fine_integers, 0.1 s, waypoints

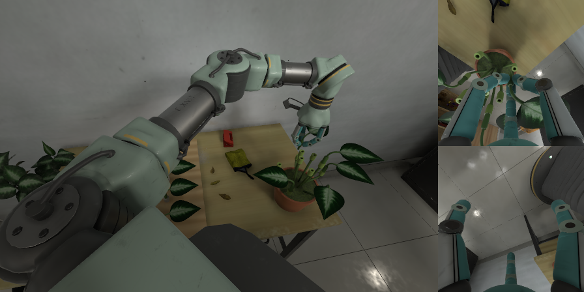R 252 -432 200, 0 0 -100, 17 99 0, 142, tips 0 -82 147, 71 41 147, -71 41 147. L 618 121 247, -2 -1 -100, 86 52 -3, 5, tips 0 10 146, 10 -5 146, -9 -5 146. Base. Head 40 46. Camera 87 49 700, 53 45 -72, 64 -77 0
25199,-43185,19984,2605,31303,59,14210,0,-8183,14668,7072,4082,14673,-7071,4081,14673,61758,12084,24717,-15358,-27205,306,525,0,1048,14575,985,-517,14598,-894,-504,14581,0,0,0,6979,8060

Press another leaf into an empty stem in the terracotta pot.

25207,-43155,19997,2473,31293,55,14210,0,-8180,14669,7068,4080,14675,-7068,4079,14675,62507,11280,23283,-15388,-27261,261,0,0,149,14175,-214,282,13899,304,94,13882,-7,10,2,6977,8060
